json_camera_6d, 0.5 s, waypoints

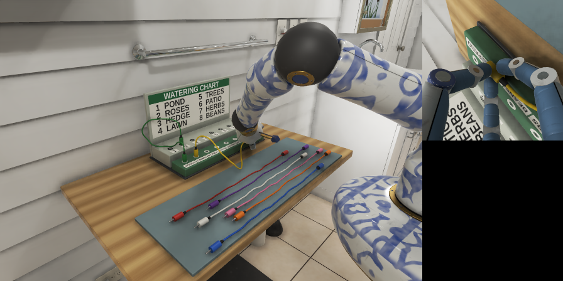R 148 -14 973, 22 18 96, -77 63 5, 10, tips 0 -10 145, 14 6 147, -13 5 147. Base. Camera 446, -1 -91 -42
{"arm": {"position": [0.148, -0.014, 0.973], "rotation": [0.597, 0.753, -0.278, -0.773, 0.632, 0.053], "gripper": 0.010, "thumb": [0.000, -0.010, 0.145], "index": [0.014, 0.006, 0.147], "middle": [-0.013, 0.005, 0.147]}, "base": [0.000, 0.000, 0.000]}

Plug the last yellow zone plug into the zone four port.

{"arm": {"position": [0.144, -0.010, 0.976], "rotation": [0.574, 0.764, -0.295, -0.679, 0.645, 0.351], "gripper": 0.014, "thumb": [0.000, -0.011, 0.145], "index": [0.015, 0.007, 0.147], "middle": [-0.015, 0.007, 0.147]}, "base": [0.000, 0.000, 0.000]}
